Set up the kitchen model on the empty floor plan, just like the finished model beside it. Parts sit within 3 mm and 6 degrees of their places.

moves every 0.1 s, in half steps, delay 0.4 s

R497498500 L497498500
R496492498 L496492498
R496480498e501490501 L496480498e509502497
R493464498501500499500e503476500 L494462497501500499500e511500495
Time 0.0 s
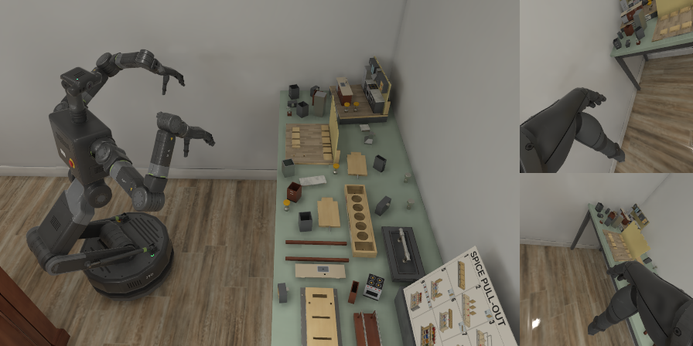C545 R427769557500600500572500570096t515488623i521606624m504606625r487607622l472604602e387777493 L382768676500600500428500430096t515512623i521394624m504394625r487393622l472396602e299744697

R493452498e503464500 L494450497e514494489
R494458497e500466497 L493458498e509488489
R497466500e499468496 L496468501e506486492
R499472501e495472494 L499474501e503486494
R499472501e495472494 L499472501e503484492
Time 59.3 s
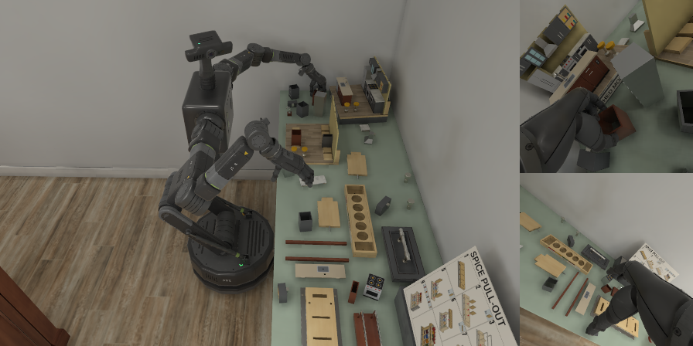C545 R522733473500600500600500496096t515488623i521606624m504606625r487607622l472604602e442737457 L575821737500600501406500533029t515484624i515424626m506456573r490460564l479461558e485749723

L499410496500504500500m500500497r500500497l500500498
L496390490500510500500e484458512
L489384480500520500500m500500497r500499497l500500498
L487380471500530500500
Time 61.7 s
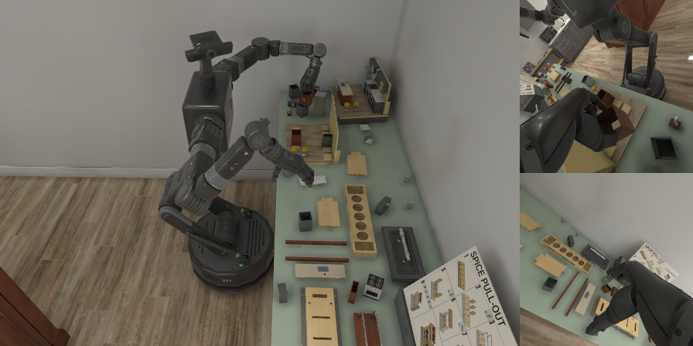C545 R522733472500600500600500496096t515488623i521606624m504606625r487607622l472604602e442737457 L551788686501600501559499581029t515484624i515424625m506455563r490457556l478458550e494739718

L469526435500568500500
L469532438499566501500e535502467
L472542444499560501500e538492464
L480554458500544500500e529500470
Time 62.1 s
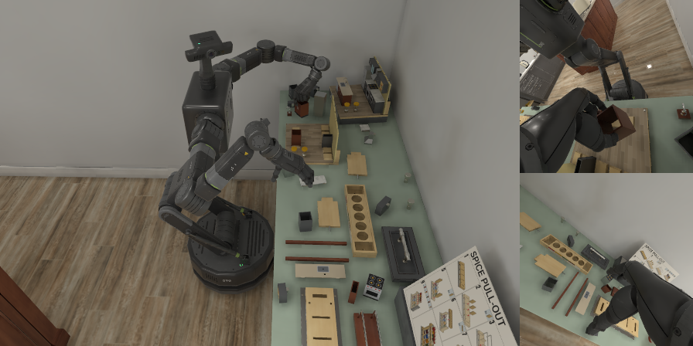C545 R522733472500600500600500496096t515488623i521606624m504606625r487607622l472604602e442737457 L545794673501600500590499544029t515484624i515424625m506455563r490457556l478458550e500740714

L489564474500524500500t500482497
L496560490
L499550496
L500530497
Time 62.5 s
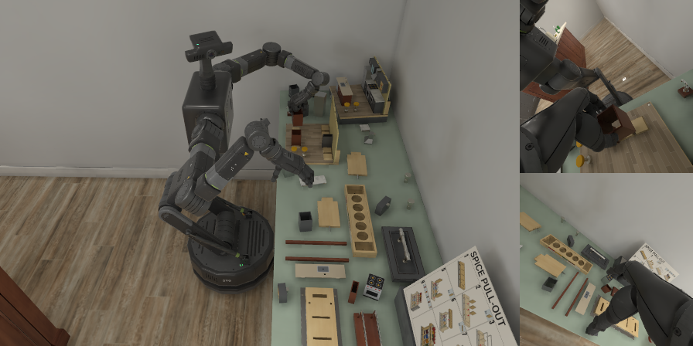C545 R522733472500600500600500496096t515488623i521606624m504606625r487607622l472604602e442737457 L540800663501600500600499506029t515484624i515424625m506455563r490457556l478458550e507741707

L500514497
L500504500
hold
hold
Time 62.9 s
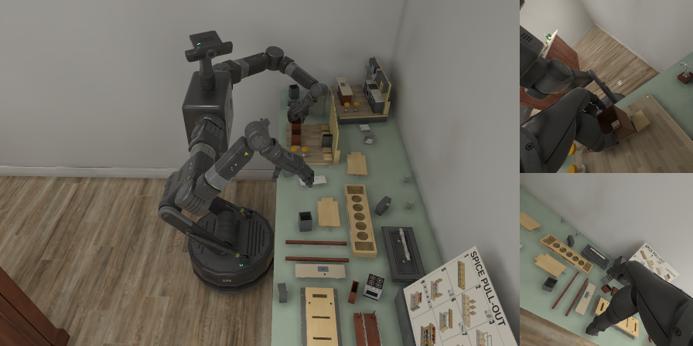C545 R522733472500600500600500496096t515488623i521606624m504606625r487607622l472604602e442737457 L539811659500600500600500496029t514484624i515424625m506455563r490457556l478458550e510745704

hold
hold
hold
hold
L498500504
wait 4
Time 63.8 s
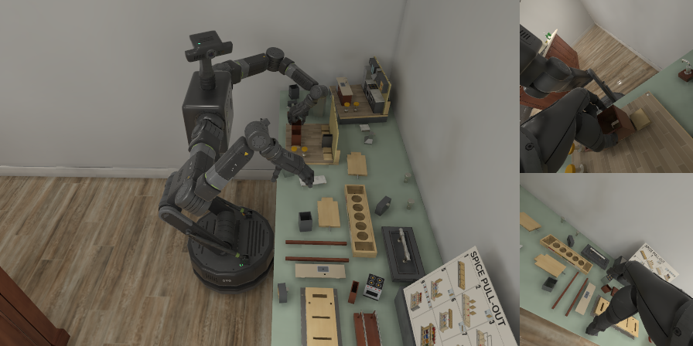C545 R522733472500600500600500496096t515488623i521606624m504606625r487607622l472604602e442737457 L539813658501600500600499496029t514484624i515424625m506455563r490457556l478458550e510746703

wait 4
L499506496
L497514491500498500500
L497520491
L499518496
L500518500
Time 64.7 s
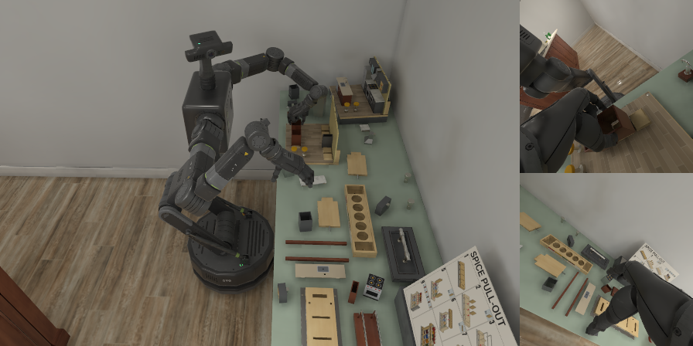C545 R522733472500600500600500496096t515488623i521606624m504606625r487607622l472604602e442737457 L539814658501600500600499496029t514484624i515424625m506455563r490457556l478458550e510746703

L499516501
hold
L499504501
hold
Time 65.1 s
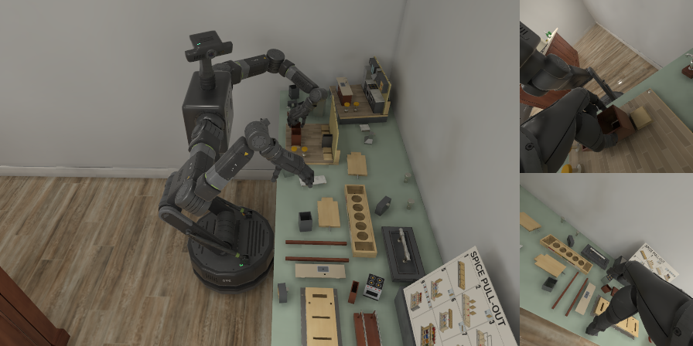C545 R522733472500600500600500496096t515488623i521606624m504606625r487607622l472604602e442737457 L538817657500600500600500497029t514484624i515424625m506455563r490457556l478458550e511748702

hold
Lt501491499i501509499
L499502501t499500500i500501500
Lt500501500i500499500
Lt500501500i500498500
L500498503t500501500i500498500
L500490503t500502500i500497500
L500474503t500505500i500494500m500501504r500502504l500501503
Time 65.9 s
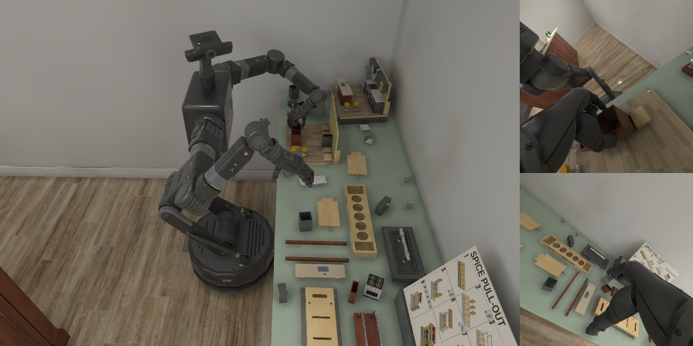C545 R522733472500600500600500496096t515488623i521606624m504606625r487607622l472604602e442737457 L538819657501600500600499497031t514486624i515424625m506455563r490457556l478458550e511749702

L500458503500498500500t501502500i500497500m500500506r500501504e498476507
L503452506500482500500t501506500i500493500m500500506r500503504l501502506
L505452509500464500500t501507500i500492500m500500506r500501505l500501503
L510458513500446500500t500506500m500501505r500501505l500500503
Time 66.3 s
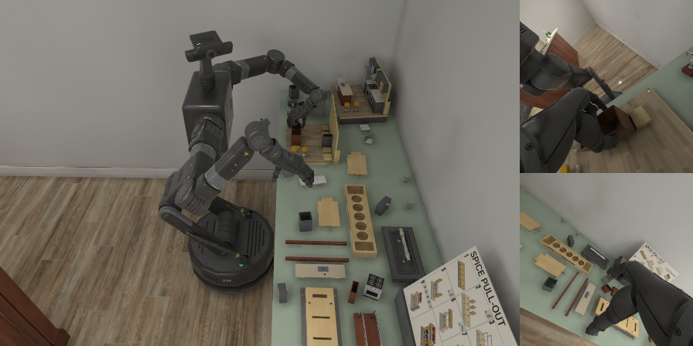C545 R522733472500600500600500496096t515488623i521606624m504606625r487607622l472604602e442737457 L538818657500600500600500497034t514487624i515421625m506455563r490457556l478458550e511749702

L514460515500436500500t500503500i500497500r500500504l500500502
L512464516500432500500m500500502e467484534
L512464516500432500500r500500502l500500501e462486536
L512464516500432500500l501500501e458486537
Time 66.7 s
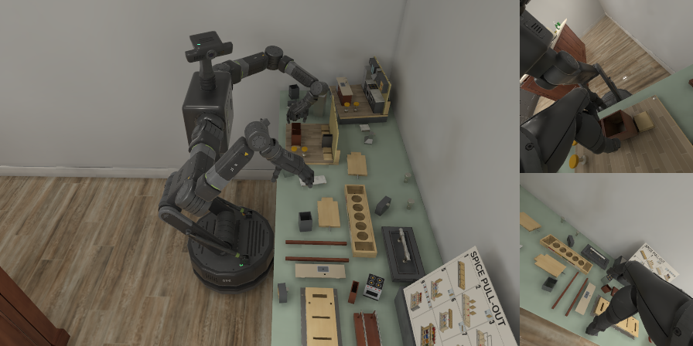C545 R522733472500600500600500496096t515488623i521606624m504606625r487607622l472604602e443737457 L539809658501600500599499512046t515495624i515412625m506456571r490460562l478460556e509745705

L512464516497432500500e455490537
L512464513497430500500e452486537
L512466513500432500500l500501501
L514466515500432500500
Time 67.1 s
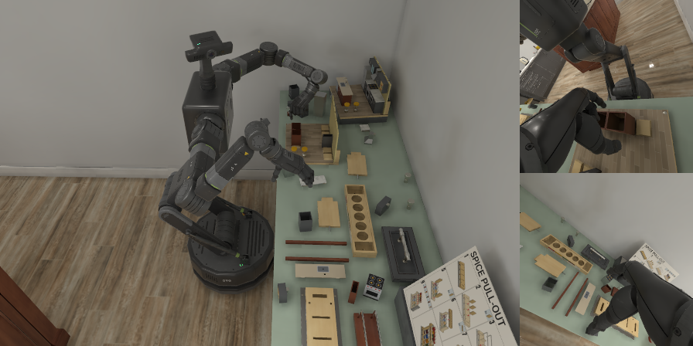C545 R522733472500600500600500496096t515488623i521606624m504606625r487607622l472604602e442737457 L542802660500600501583499556048t515497624i515410625m506456574r490460566l478460558e503742711

L512466516500432500500
L512464516500432500500
L512464516500430500500
L514464515499430499500
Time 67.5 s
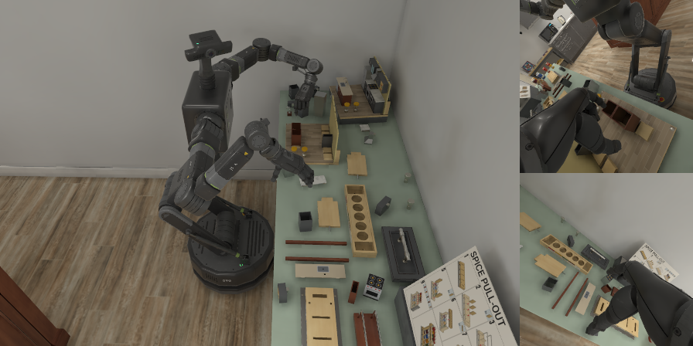C545 R522733472500600500600500496096t515488623i521606624m504606625r487607622l472604602e442736457 L544795663500600501548499588048t515497624i515410625m506456574r490460566l479461559e495740718

L514466515499430499500
L512466513500432500500
L514464515500432500500
L514466515500432500500
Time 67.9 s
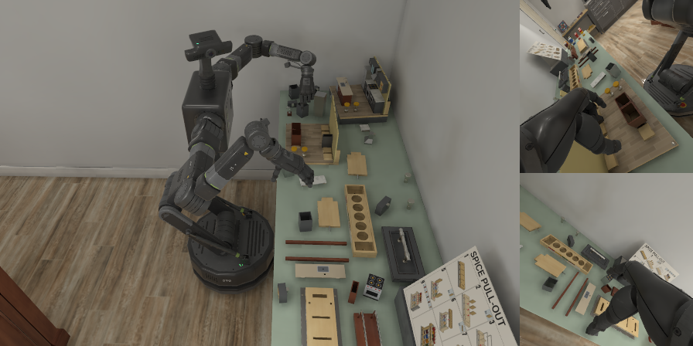C545 R522733472500600500600500496096t515488623i521606624m504606625r487607622l472604602e442736457 L547789665500600501509499600048t515497624i515410625m506456574r490460566l479461559e485738724

L514466515499430499500
L512468513500430500500
L512470513500432500500
L512474513499434501500
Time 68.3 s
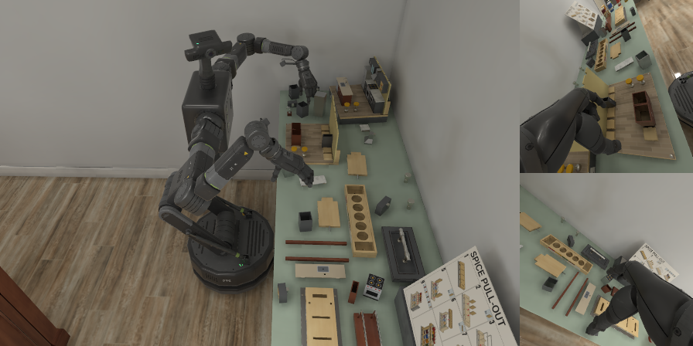C545 R521733472500600500600500496096t515488623i521606624m504606625r487607622l472604602e442736457 L550781669500600501457499590048t515497624i515410625m506456574r490460566l479461559e475737728

L512476513499436501500
Re500502500 L511480512500444500500e501488499
L511482509500452500500
L510488507500464500500
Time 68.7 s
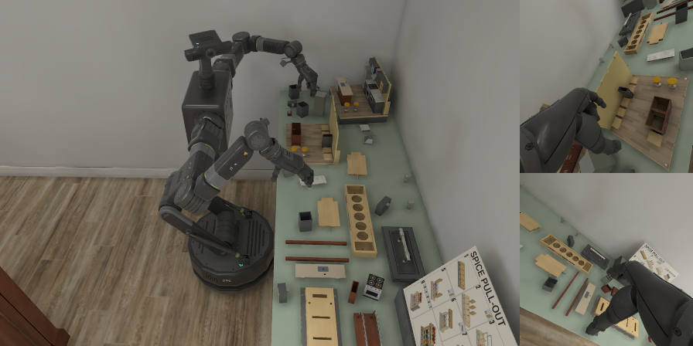C545 R521733472500600500600500496096t515488623i521606624m504606625r487607622l472604602e442736457 L552775671500600501421500561048t515497624i515410625m506456574r490460566l479461559e470736729

L507492504500476500500
L503496503500488500500
hold
hold
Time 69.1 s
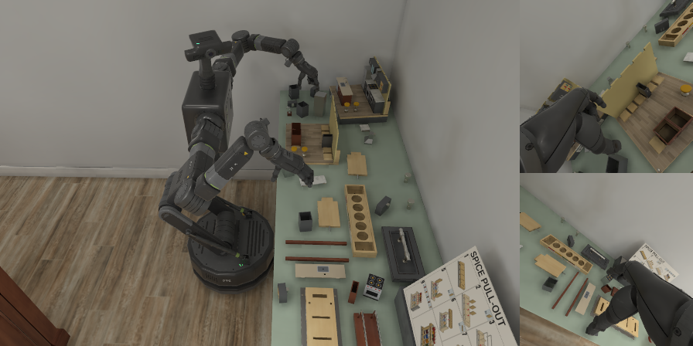C545 R521733472500600500600500496096t515488623i521606624m504606625r487607622l472604602e442737457 L554772673500600500405500532048t515497624i515410625m506456574r490460566l479461559e470734729

L501498501500500500500
hold
B501497504
B505489517
L501500499 B511478535
B516468551
